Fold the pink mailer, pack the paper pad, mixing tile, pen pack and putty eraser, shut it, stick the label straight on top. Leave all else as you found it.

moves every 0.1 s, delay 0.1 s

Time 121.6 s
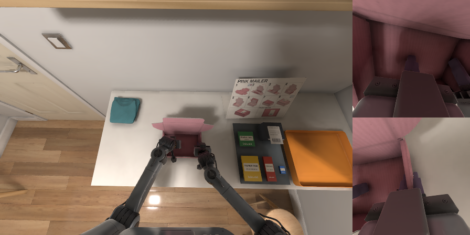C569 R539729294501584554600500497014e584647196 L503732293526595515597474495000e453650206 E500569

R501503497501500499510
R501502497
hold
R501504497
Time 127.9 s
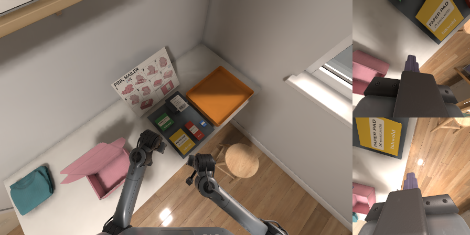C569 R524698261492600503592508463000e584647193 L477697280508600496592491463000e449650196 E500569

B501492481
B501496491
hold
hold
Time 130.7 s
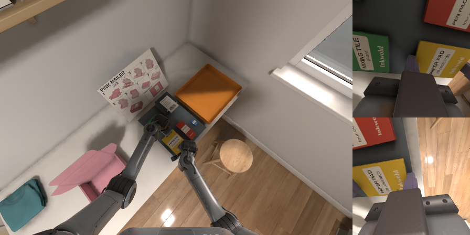C569 R513729282495600505573507431000e546649201 L483729310506600495573492432000e448646233 E500569

hold
R496490503 L504491495
R496479503 L503481494
R497471502501496501500 L502474491499497499500
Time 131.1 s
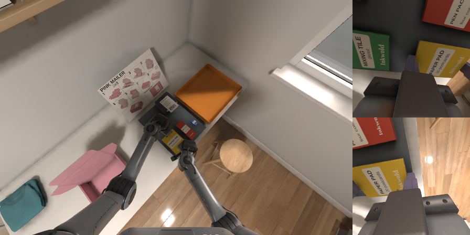C569 R513725281495600505573507431000e548650201 L483724309506600495573492432000e448647231 E500569

R498468500501492501500 L500471486498493499500
R500470500501487502500 L498473478498487499500
R501474500501481502500 L495477474499482499500
R500477499501479501500 L494480471499479499500
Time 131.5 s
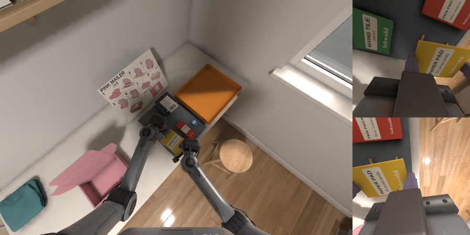C569 R514713280494600504584507447000e559651202 L480713302506600496584493446000e449650219 E500569

R499478499501479501500 L495481469499479499500
R498477500501479502500 L497481468499479499500
R496478499500479502500 L498480468498480499500
R495479499500479502500 L500481470499481498500
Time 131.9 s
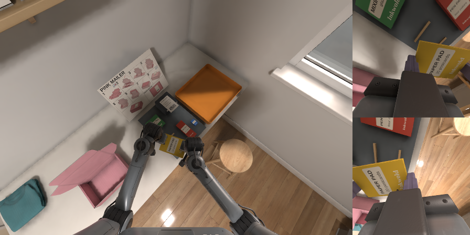C569 R516705279494600501597506475000e565651204 L476704289507600498597493476000e446651204 E500569

R494480499501481502500 L501482472499482498500
R493484498500484502500 L502485476499485498500
R493487499500487502500 L504488482499488498500
L505493491
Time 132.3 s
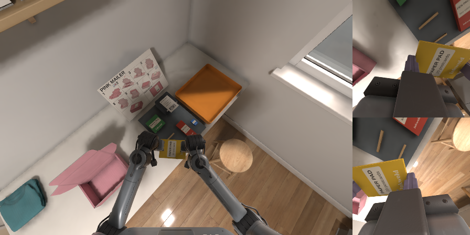C569 R516698279493600499600507499000e567651204 L475697279508600500600492500000e442650194 E500569

R494496500
L506499499500500499500
R494498500501499502500
R494499499
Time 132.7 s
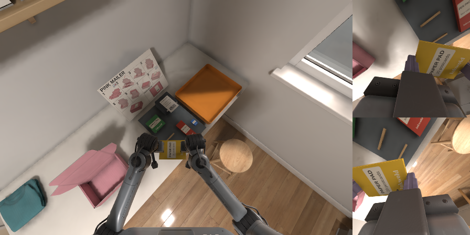C569 R516697279493600499600507500000e567651205 L475697278507600500600493501000e441650193 E500569

hold
hold
B500501502
B500501504
B499502506
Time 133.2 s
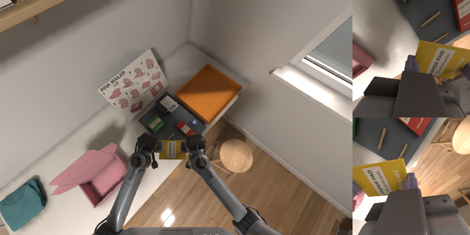C569 R516697279493600500600507500000e567651204 L475697278507600500600493501000e441650193 E500569

B499503509
B499504511
B499504513
B499504514
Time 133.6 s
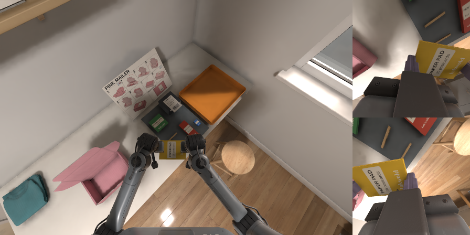C569 R516697279493600500600507500000e567651204 L475697278507600500600493501000e441650193 E500569

B499505515
B499505516
B499505517
B499505516
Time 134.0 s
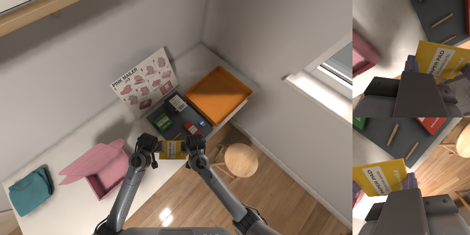C569 R516697279493600500600507500000e567651204 L475697278507600500600493501000e441650193 E500569

B498505515
B498504514
B499504513
B500503511
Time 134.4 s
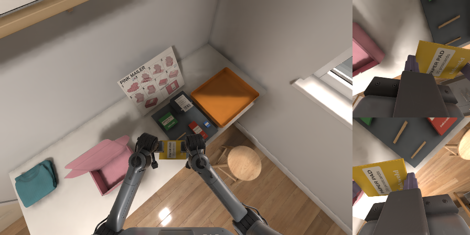C569 R516697279493600500600507500000e567651204 L475697278507600500600493501000e441650193 E500569

B500503509
B499502506
B499501504
B500501503
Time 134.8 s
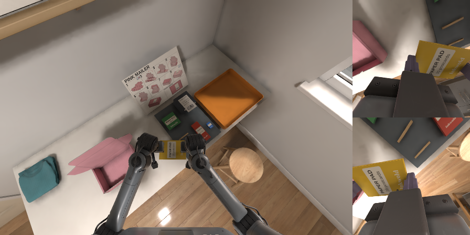C569 R516697279493600500600507500000e567651204 L475697278507600500600493501000e441650193 E500569

B500503509
B498506520
B497510534
L504500499 B496514546
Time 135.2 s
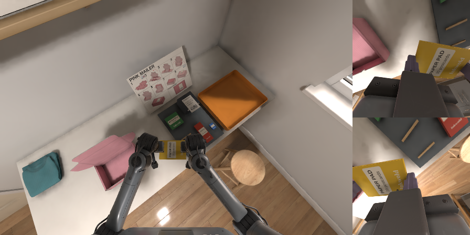C569 R516697279493600500600507500000e567651204 L475697278507600500600493501000e441650193 E500569

B495518555
B494520563
B493521570
B493522573
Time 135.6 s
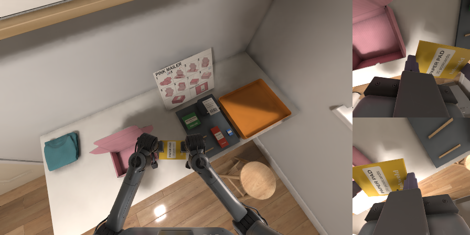C569 R516697279493600500600507500000e567651204 L474697278507600500600493501000e441650193 E500569

B493523574
B493523573
B493521569
B494519563
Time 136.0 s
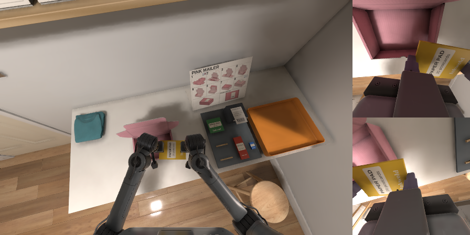C569 R515697279493600499600507500000e567651204 L474697278507600500600493501000e441650193 E500569

B495517556
B496514546
B497510534
B498506522
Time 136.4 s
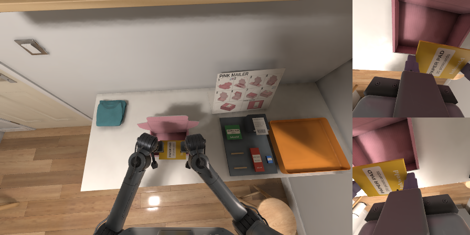C569 R515697279493600499600507500000e567651204 L474697278507600500600493501000e441650193 E500569

hold
hold
L507499500
hold
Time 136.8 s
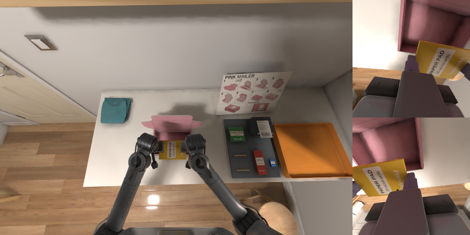C569 R516697279493600500600507500000e567651204 L475697278507600500600493501000e441650193 E500569

hold
hold
hold
R494507507 L505508507
R494517516 L505517516
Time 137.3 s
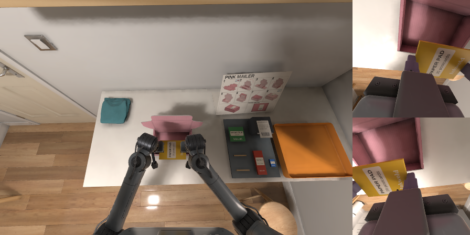C569 R516698279493600500600507501000e566651205 L475697279507600500600493501000e441650194 E500569

R494523524 L505524524
R494528527501499501500 L505529527
R494533524 L505534524
R494537517 L505537517
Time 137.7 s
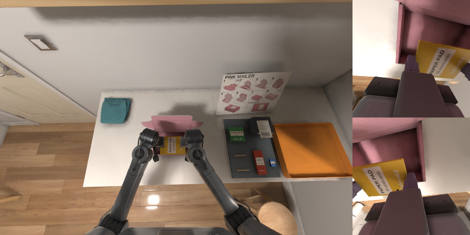C569 R515710289494600499600506501000e555651209 L474709289507600500600493501000e444651203 E500569

R494538508 L505539508
R494537501 L505537502
R494530499 L505531500
R495522500 L506523500
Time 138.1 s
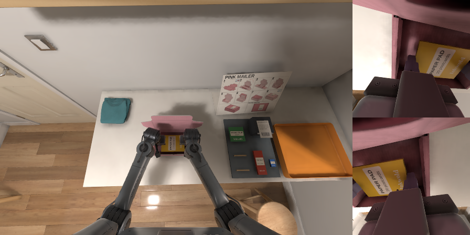C569 R515727292493600499600507501000e548650211 L474726292507600499600493501000e445651208 E500569

R495513501 L506514501
R495507501 L505507501
R497503500 L502502500
R501500500 L499500500
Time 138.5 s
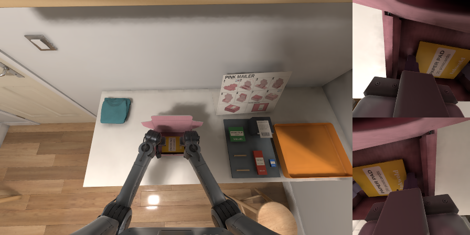C569 R515732293493600500600507501000e547650212 L474732292507600500600493501000e445651209 E500569

R505499500 L495499500
R508497500 L493497500
R506489500 L494489500
R503480500 L496480500
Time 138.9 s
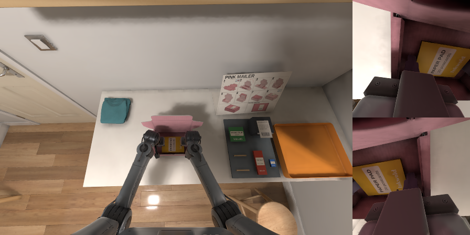C569 R517731293492600500600508501000e548650210 L472731292509600500600491501000e445651207 E500569

R501469500 L499469500
R500461500 L500461500
R500457500 L500456501
R500457498 L501457498
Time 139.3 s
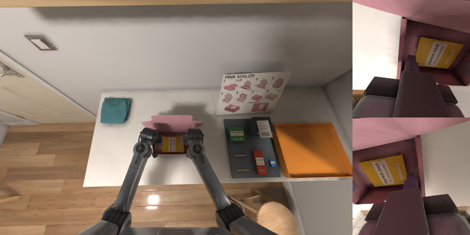C569 R518716293492600500600508501000e554651209 L471716292509600500600491501000e446651204 E500569

R500467488499497500500 L508467484499497500500
R501479476499495500500 L514479469499494500500
R502484469499494500500 L517484461500494500500
R502484470500493500500 L517484462500494500500
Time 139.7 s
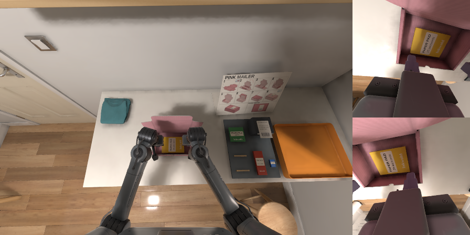C569 R518703285492600500599508506000e562651204 L475702283509600500599491506000e442650195 E500569

R501486477500494500500 L514486469499494500500
R501490482499496500500 L511490476499496500500
R500494490 L506495487
hold
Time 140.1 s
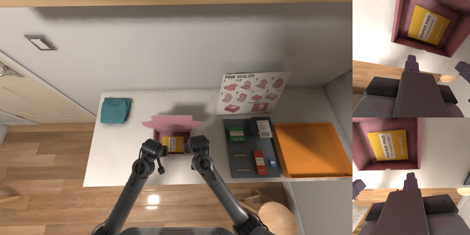C569 R519697276492600499599508514000e567651199 L481697271508600501599492513000e436649189 E500569

hold
hold
hold
hold
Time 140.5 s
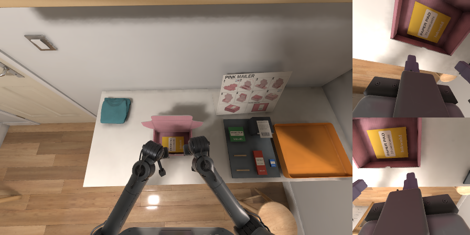C569 R519697276492600499599508514000e567651199 L481697270509600500599491513000e437649189 E500569

hold
R501500501 L501500501
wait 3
B500499499
B502494497
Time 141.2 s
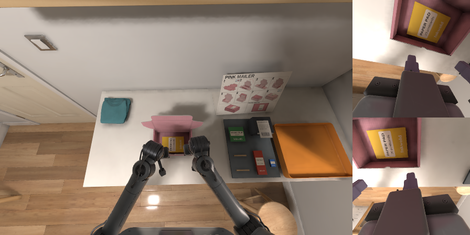C569 R519697276492600499599508514000e567651199 L482697271509600500599491513000e437649189 E500569

B505485493
B509474487
B512464482
B515455478
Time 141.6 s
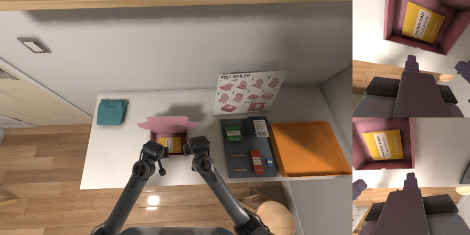C569 R519697276492600499599508514000e570651200 L481697271509600500599491513000e439649191 E500569

B517448474
B518443471
B519440470
B519438470
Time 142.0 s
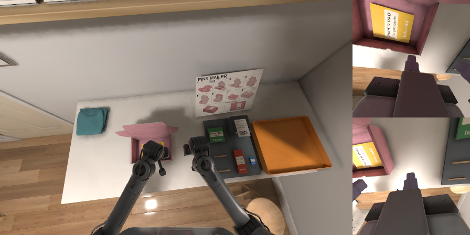C569 R519697276492600499599508514000e571651200 L482697271509600501599491513000e440649191 E500569

B519439470
B518442471
B517447473
B515453476
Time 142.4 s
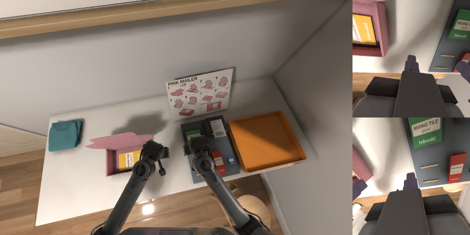C569 R519697276492600499599508514000e570651199 L482697271509600501599491513000e439649191 E500569

B513461480
B510470485
B506480490
B503490495
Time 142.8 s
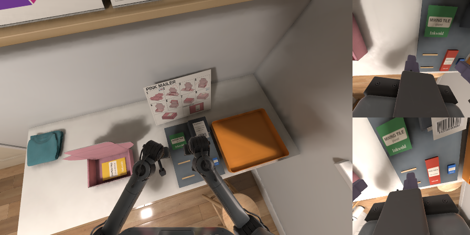C569 R519697276492600499599508514000e568651199 L482697271509600501599491513000e437649190 E500569

hold
hold
hold
hold
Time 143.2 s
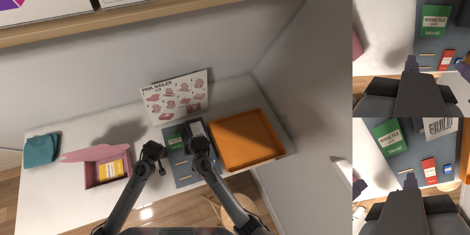C569 R519697276492600499599508514000e567651199 L481697271508600500599492513000e437649189 E500569

hold
hold
R499505509500498500500 L500505508500498500500
R499510520500497500500 L500511516500496500500
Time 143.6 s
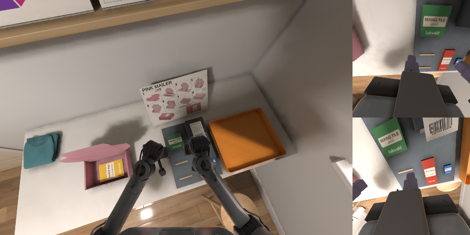C569 R519697276492600498599508514000e566651200 L482697271509600500599491514000e437649190 E500569

R498514531500495500500 L499516525500495500500
R497518535500494500500 L498520529500494500500
R497520538500494500500 L499521530500493500500
R498521537500494500500 L499523529500493501500
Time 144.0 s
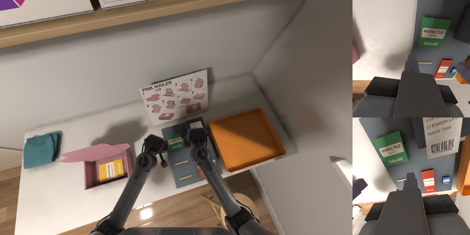C569 R518704290492600497597508522000e556651211 L481705282509600501597491522000e442651199 E500569

R498525530501495500500 L500526523501495501500
R498530521501496500500 L500529515501497500500
R498532510 L500530506
R499530503 L501528502
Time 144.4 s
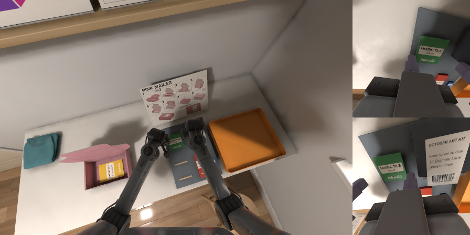C569 R517716302492600497595508529000e549649219 L481717291508600501596492528000e446651206 E500569

R499527500 L501525501
R498523499 L502522500
R496515498 L505515501
R493508497 L508508502
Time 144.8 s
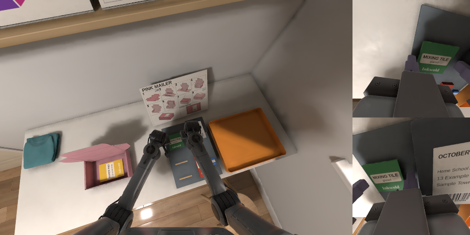C569 R516728302492600497595508529000e546649221 L482728291508600502596492528000e447651209 E500569

R492503498 L508503502
R493501498 L507501502
R494500498 L506500502
R495500498 L506500502
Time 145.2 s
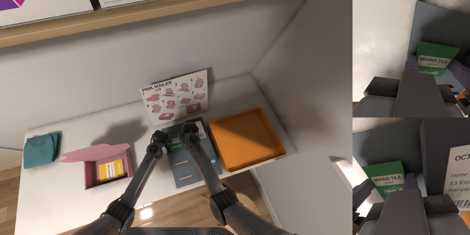C569 R513729301492600497596508529000e546648221 L485729292508600502596492528000e448651210 E500569

R495500498
hold
hold
R495490498 L505489501
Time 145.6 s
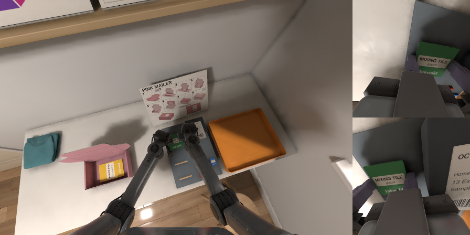C569 R513729301493600498596507528000e546648221 L485729292507600502596493529000e448651211 E500569

R494478496 L505477500
R493468491499502501500 L504467497500503499500
R493463483499505501500 L502462492500506498500
R491462474500508502500 L500461486501510498500
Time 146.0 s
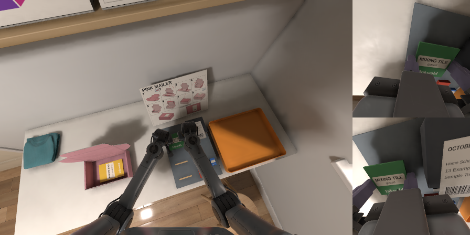C569 R513719299494600498596506526000e550650217 L485719291506600501596494526000e445651207 E500569

R490465468500511502500 L499464481500512498500
R490467467499511502500 L499467480500512498500
R490469469500511502500 L500469482500512498500
R490475473500509502500 L501474485500510498500
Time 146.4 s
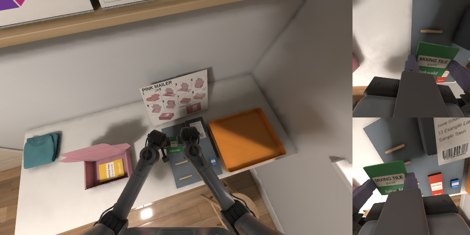C569 R511704286493600499599507509000e561651209 L482704283507600500599493510000e441651199 E500569

R491481479499507502500 L502480488500508499500
R492488488 L504488494
L505495499500502498500
hold
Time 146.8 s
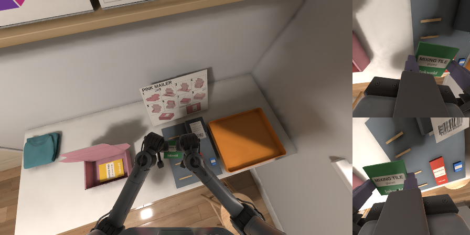C569 R510697279494600500600506500000e565651208 L481697279506600499600494501000e440650197 E500569

hold
B500501500
B498506503
B494515508
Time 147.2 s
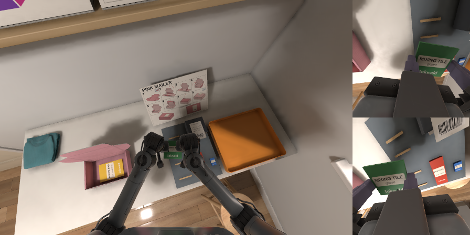C569 R510697279494600499600506501000e565651208 L481697279507600499600493501000e440650196 E500569

B490526513
B487536518
B483544522
B480550525
